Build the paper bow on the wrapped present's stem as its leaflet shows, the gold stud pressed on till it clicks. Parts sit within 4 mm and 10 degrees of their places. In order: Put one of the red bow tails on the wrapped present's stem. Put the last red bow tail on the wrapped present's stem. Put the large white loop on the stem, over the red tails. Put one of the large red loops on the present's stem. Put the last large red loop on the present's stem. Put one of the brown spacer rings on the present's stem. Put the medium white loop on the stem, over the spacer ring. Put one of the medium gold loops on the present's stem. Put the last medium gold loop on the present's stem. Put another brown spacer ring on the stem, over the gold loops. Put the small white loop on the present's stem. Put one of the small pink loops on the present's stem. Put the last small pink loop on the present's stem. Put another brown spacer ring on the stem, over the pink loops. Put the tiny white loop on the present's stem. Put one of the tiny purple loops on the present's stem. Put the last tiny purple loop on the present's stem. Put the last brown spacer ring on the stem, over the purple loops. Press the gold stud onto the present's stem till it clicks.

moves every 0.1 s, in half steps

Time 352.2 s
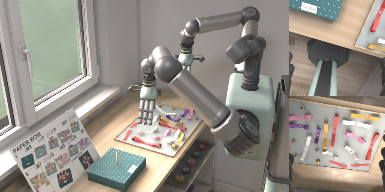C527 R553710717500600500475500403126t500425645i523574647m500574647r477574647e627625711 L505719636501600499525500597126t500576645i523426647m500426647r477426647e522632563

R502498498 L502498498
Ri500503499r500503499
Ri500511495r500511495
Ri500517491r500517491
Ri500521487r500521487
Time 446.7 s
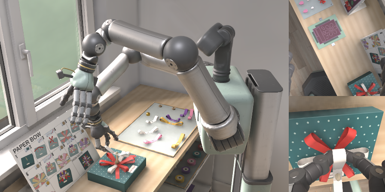C527 R451762630520598509538484591004t500491644i523578645m500513647r477578645e486655667 L438657530464591477447501585126t500576645i523426647m500426647r477426647e528596507

R502526500t500499500m500501500
R502536500t500497500m500502500
R502536500t500490500i500507496m500506499r500507496
R502530500t500485500i500514492m500511499r500514492
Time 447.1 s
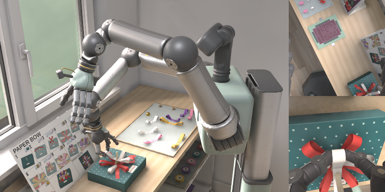C527 R451769630520597509538484591013t500486644i523581644m500516646r477581644e485660666 L438657530464591477447501585126t500576645i523426647m500426647r477426647e528596507

R502506500t500485501i500519489m500512500r500516490
R504480504i500516490r500513491
R505462526500502500500i500511492m500504500r500510493
R506456556500506500500t500497500i500506495m500501500
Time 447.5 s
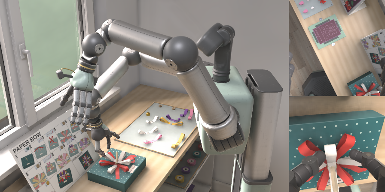C527 R451765634520598509539484591035t500474645i523600632m500526646r477597633e486658668 L438657530464591477447501585126t500576645i523426647m500426647r477426647e528596507

R511468587500522502500r500505497
R518484613500542502500i500502498r500505497
R527496622502560502500e555506597
R533498623502576502500e565508598
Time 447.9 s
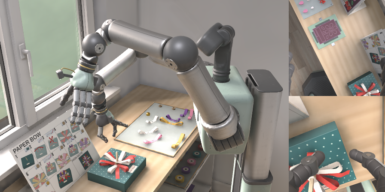C527 R455762655520598503563484576036t500473645i523601631m500526646r477602630e496656688 L438657530464591477447501585126t500576645i523426647m500426647r477426647e528596507

R543500616502582502500i500502498r500501499
R553504615504586502500i500503497
R560506606504584500500
R568508605504586500500
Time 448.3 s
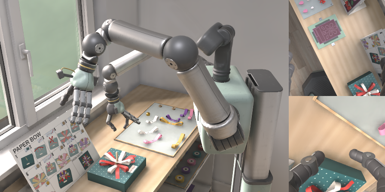C527 R467763682517598491598485515036t500473645i523600631m500526646r477601630e516661710 L438657531464591477447501585126t500576645i523426647m500426647r477426647e527596507

R575516595504582500500
R580526590506584499500
R587526583506586497500
R593518576504584498500
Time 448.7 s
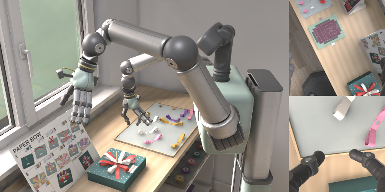C527 R485769701510599486587485453036t500473645i523600631m500526646r477601630e542669723 L438657531464591477447501585126t500576645i523426647m500426647r477426647e527596507

R602512573504586498500
R606506567504584496500
R607504561504584496500e631526502
R611504556504584496500e626500492
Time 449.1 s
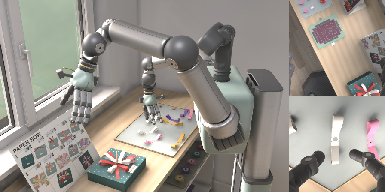C527 R507771716502599485540485410036t500473645i523600631m500526646r477601630e572677727 L439657531464591477447501585126t500576645i523426647m500426647r477426647e527596507

R616506552501584494500e619474483
R616506548502584496500e608460476 Le496500502
R615510544502578496500e603464469
R617514538500570496500e596484461
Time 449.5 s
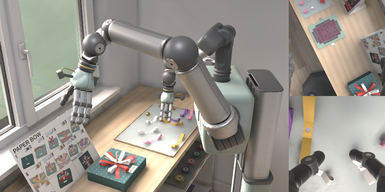C527 R529773725497599486487486402036t500473645i523600631m500526646r477601630e598670721 L439657531464591477447501585126t500576645i523426647m500426647r477426647e527597507

R606516529500554498500
R589518521500532498500
R564518513500516498500
R537516508
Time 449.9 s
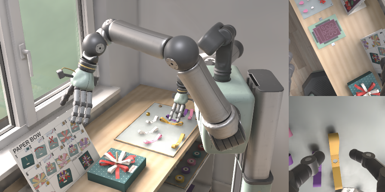C527 R549778730494599487459486410036t500473645i523600631m500526646r477601630e612669714 L439657531464590477447501585126t500576645i523426647m500426647r477426647e527597507

R518510502
hold
hold
hold
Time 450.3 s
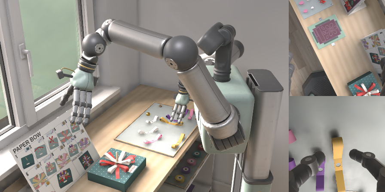C527 R550779731494599487460486410036t500473645i523600631m500526646r477601630e613669714 L438657531464591477447501585126t500576645i523426647m500426647r477426647e527597507

R503498494t500503500i500502498m500498500
R503502492t500502500
R505512489t500509498i500501499m500488497r500499500
R503520488t500502500i500503497m500498500r500501499
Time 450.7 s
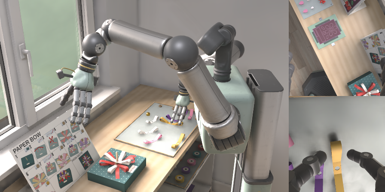C527 R551781729494599487460486410025t500477644i523599632m500520645r477599632e613669714 L438657531464591477447501585126t500576645i523426647m500426647r477426647e527596507

R501526492t500505499i500503497m500495499e496514504
R502526496t500499501i500504496m500503502r500503498e497516506
R502520498m500502501r500504496
R502512500r500503498
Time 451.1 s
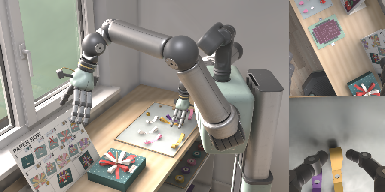C527 R551786729494599487460486410026t500478645i523599632m500521646r477601631e612671714 L438656531464590477447501585126t500576645i523426647m500426647r477426647e527597507

Rt500499500
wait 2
R502498498
Rt500502500i500504497m500499500
Rt500505500m500495500
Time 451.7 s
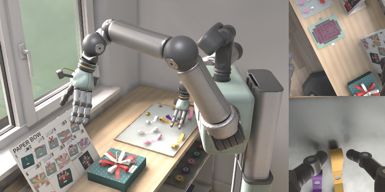C527 R551786729494599487460486410027t500477645i523600632m500522646r477602630e612672715 L438657531464591477447501585126t500576645i523426647m500426647r477426647e527597507

hold
Rt500505500m500495500
Rt500505500m500495500
Rt500505500m500495500
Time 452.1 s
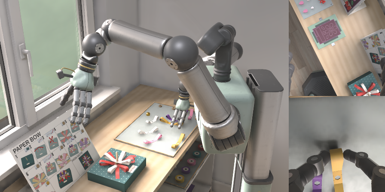C527 R551786729494599487460486410016t500482645i523603629m500516646r477602630e612672715 L438657531464591477447501585126t500576645i523426647m500426647r477426647e527597507

Rt500505500m500495500
Rt500505500m500495500
Rt500505500m500495500
Rt500505500m500495500
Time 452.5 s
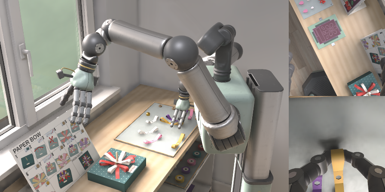C527 R551786729494599487460486410006t500487645i523603629m500511647r477602630e612672715 L438657531464590477447501585126t500576645i523426647m500426647r477426647e527597507

Rt500501500m500497499
Rt500504498i500497502m500492496r500499500
Rt500507496i500494505m500488494r500496503
Rt500508496i500494505m500487494r500493505
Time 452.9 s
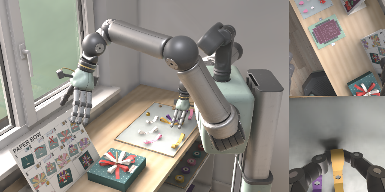C527 R551786729494599487460486410004t500488645i523601631m500510647r477600632e612672715 L438657531464590477447501585126t500576645i523426647m500426647r477426647e527597507

R502496498t500508496i500494505m500487494r500494505
R502484498t500507497i500494505r500496503
R498468496i500493505m500486494r500498501
R473454489t500505499i500493504m500488495
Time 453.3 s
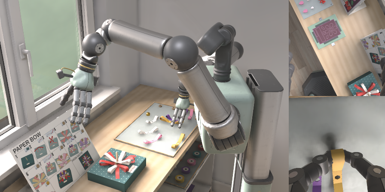C527 R551783728494599487460486410002t500490644i523593637m500510646r477590639e613670714 L438657531464590477447501585126t500576645i523426647m500426647r477426647e527597507

R442446480500496500500t500502500i500494504m500492497
R412450469500488500500t500501500i500496502m500494497r500498501e453506529
R393458457500480500500i500497502e428512538
R386468446500472500500i500499500m500493497e408512542
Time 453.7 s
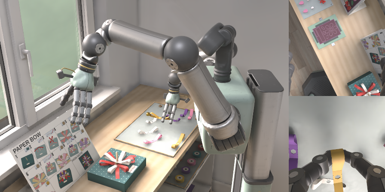C527 R533773722495599487467486407002t500490644i523586641m500510646r477588640e603671719 L438657531464590477447501585126t500576645i523426647m500426647r477426647e527597507

R389476440500468500500e395508537
R394486431500468500500i500502499e389510532
R395490421500466500500
R404492412500466500500
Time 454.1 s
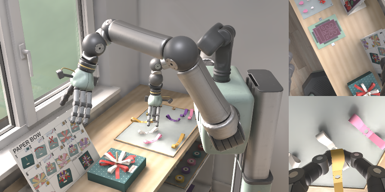C527 R509769708499599486492486401002t500490644i523588640m500510646r477587640e579673726 L438657531464590477447501585126t500576645i523426647m500426647r477426647e527597507

R411492407500468502500
R421490398500468502500r500501499
R432482393500468500500
R442464392500468502500
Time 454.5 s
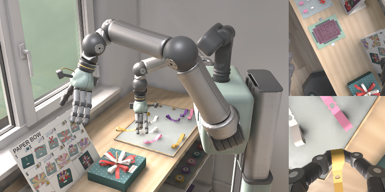C527 R491767686502599487516487402002t500490644i523588640m500510646r477588640e554675726 L438657531464590477447501585126t500576645i523426647m500426647r477426647e527597507

R452450391500466502500e397490477 Le496500502
R462442389500466500500e398478469
R468440387498466500500e399462461 Le498500502
R475454378498468500500e396448449
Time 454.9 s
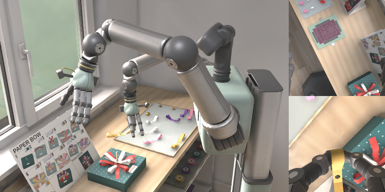C527 R481756662504599488541487410002t500490644i523588640m500510646r477588640e532670719 L438657531464590477447501585126t500576645i523426647m500426647r477426647e527596507

R481472377500470500500e395442437
R489486382500476500500e404452432
R495496398498486500500
R500506430498494500500
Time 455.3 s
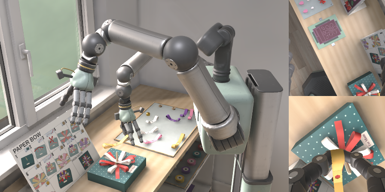C527 R478752638506599489556487418002t500490644i523588640m500510646r477588640e512660706 L438657530464591477447501585126t500576645i523426647m500426647r477426647e527596507

R502510460
R502506482
hold
hold
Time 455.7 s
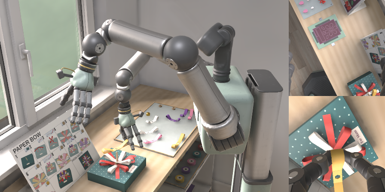C527 R478754633506599489556487418002t500490644i523588640m500510646r477588640e508661703 L438657531464590477447501585126t500576645i523426647m500426647r477426647e528596507

hold
R504504498498498502500
R504510498498496504500
R504510500499496506500
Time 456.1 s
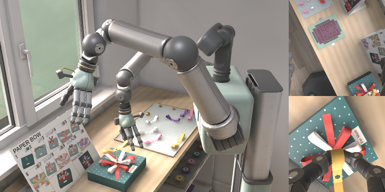C527 R478755632505599488558487419002t500490644i523588640m500510646r477588640e508662703 L438657530464591477447501585126t500576645i523426647m500426647r477426647e528596507

R504510498497496506500
R504512498
R502512500
R500512500
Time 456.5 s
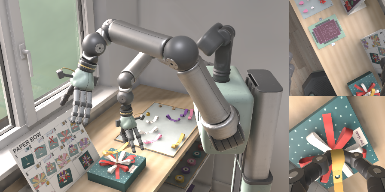C527 R478758632503599486559487421002t500490644i523588640m500510646r477588640e509664704 L438657531464590477447501585126t500576645i523426647m500426647r477426647e528596507

R502512500
R504510498
R504508498
R502504500
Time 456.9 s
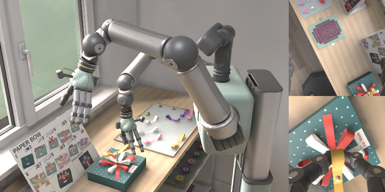C527 R479760632503599486559487421003t500490644i523588640m500510646r477588640e509665704 L438657531464591477447501585126t500576645i523426647m500426647r477426647e528596507

hold
hold
hold
Rt500501500m500496499
R502502500t500501500m500499500
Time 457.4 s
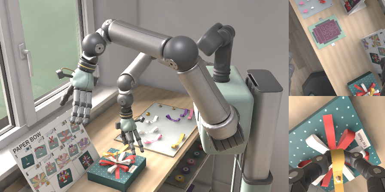C527 R478761632503599486559487421003t500490644i523588640m500510647r477588640e509665704 L438657531464591477447501585126t500576645i523426647m500426647r477426647e528596507

R502508500t500499500m500501500
R502516498t500499500
R504526498t500498500m500501500
R502536498m500501500
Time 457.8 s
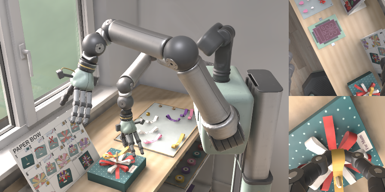C527 R479764632503599486559487421006t500488644i523588640m500512647r477588640e508667704 L438657531464590477447501585126t500576645i523426647m500426647r477426647e528596507

R502536500t500494500i500501499m500505500r500501499e491512491
R502526500t500489500i500508495m500510499r500507495
R502500498t500487500i500511492m500512499r500510493
R502476504t500489500i500511492m500511500r500509494
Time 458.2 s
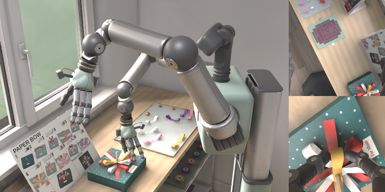C527 R479770632503599486559487421022t500480645i523595635m500520646r477594636e507669703 L438657531464591477447501585126t500576645i523426647m500426647r477426647e528596507

R506460534i500505496r500507495
R513458567500496502500m500503500r500505496
R525472598498492502500i500504497m500501500
R539490617496486504500r500502498
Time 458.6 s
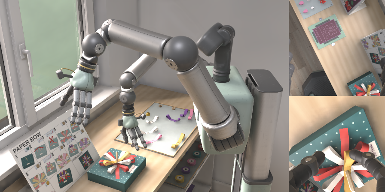C527 R481762646502599486562487423035t500473645i523600632m500526646r477601630e520667713 L438657530464591477447501585126t500576645i523426647m500426647r477426647e528596507

R553506619497482506500
R564516610497482506500i500503498
R577526602496482504500
R586530591496482504500
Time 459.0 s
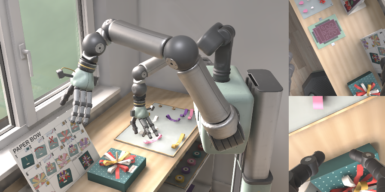C527 R494766670501598482572487432036t500473645i523602630m500526646r477602629e550672725 L439657531464591477447501585126t500576645i523426647m500426647r477426647e527596507

R595526582496480504500i500501499
R605518575494480505500
R612512568494482505500
R615510562496482504500e630484478
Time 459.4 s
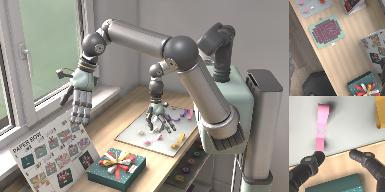C527 R516770687501597477582486444036t500473645i523603629m500526646r477602629e583677725 L438657531464591477447501585126t500576645i523426647m500426647r477426647e527596507

R621512555496480504500e619466469
R620514547496480502500e605468465
R611520538496484502500e590478462
R594524528498490502500e569486464
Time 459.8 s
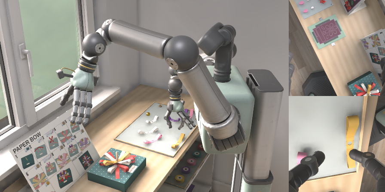C527 R539774697501596474588486455036t500473645i523603629m500526646r477602629e607671717 L439657531464591477447501585126t500576645i523426647m500426647r477426647e527596507

R566524517
R539520508500498500500
R518510502
hold
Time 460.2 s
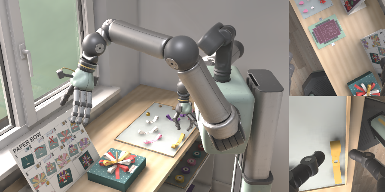C527 R552779701502596473590487458036t500473645i523603629m500526646r477602629e613669714 L438657531464591477447501585126t500576645i523426647m500426647r477426647e527597507

hold
hold
hold
hold
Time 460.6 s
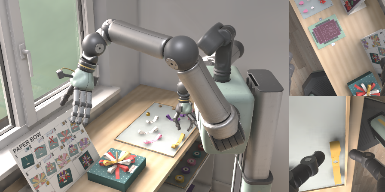C527 R552779700502596473590487458036t500473645i523603629m500526646r477602629e613669714 L438657531464590477447501585126t500576645i523426647m500426647r477426647e527597507

R499500494t500503500m500497500
R499502490t500502500
R499510488t500509498i500496503m500487496r500496503
R499520488t500501500i500500501m500498500r500501500
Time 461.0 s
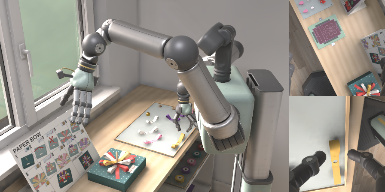C527 R551780699502596473590486458028t500476644i523602630m500521646r477601630e612669714 L438657531464591477447501585126t500576645i523426647m500426647r477426647e527597507

R499528492t500504499m500494499r500500501
R502528496t500499501i500502498m500504502r500502498e491516507
R502520498t500499501e494512505
R502512500r500501499
